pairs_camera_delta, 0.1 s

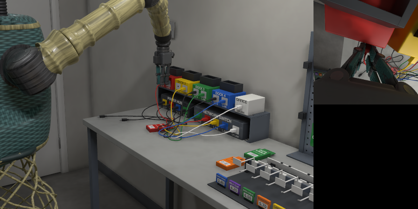R 31 -118 2083, 0 96 27, 56 22 -80, 14. Base. Camera 1413, 0 -96 -27

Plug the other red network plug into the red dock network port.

position x=+9 y=+0 z=+6 rotation rx=+0.5 ry=+0.0 rz=-0.5 grip=-14 | base forward=+0 left=+0 turn_left=+0.0
